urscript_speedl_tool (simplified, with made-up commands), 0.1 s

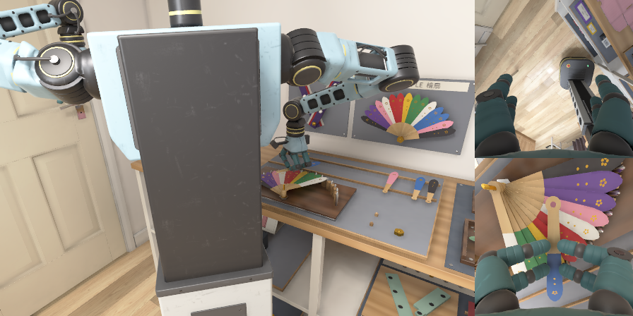R 176 466 949, 0 100 1, -35 -1 94, 7, tips 19 -11 109, 19 12 109, -19 14 108, -19 -13 109. L -448 157 874, 0 100 0, 99 0 16, 112, tips 19 66 131, 19 -66 131, -19 -66 131, -19 66 131. Base. Camera 1322, -2 40 92, 100 5 0

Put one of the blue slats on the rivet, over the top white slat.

right: speedl(in_tool([0.018, -0.127, 0.005, 0.05, 0.00, 0.21]), a=5)
right: rq_move(255)
right: set_thumb([0.000, 0.000, 0.000])
right: set_index([0.000, 0.000, 0.000])
right: set_middle([0.000, 0.000, 0.000])
right: set_ring([0.000, 0.000, 0.000])
left: speedl(in_tool([0.000, 0.000, 0.000, 0.00, 0.00, 0.00]), a=5)
left: rq_move(0)
left: set_thumb([0.000, 0.000, 0.000])
left: set_index([0.000, 0.000, 0.000])
left: set_middle([0.000, 0.000, 0.000])
left: set_ring([0.000, 0.000, 0.000])
set_base([0.000, 0.000, 0.00])
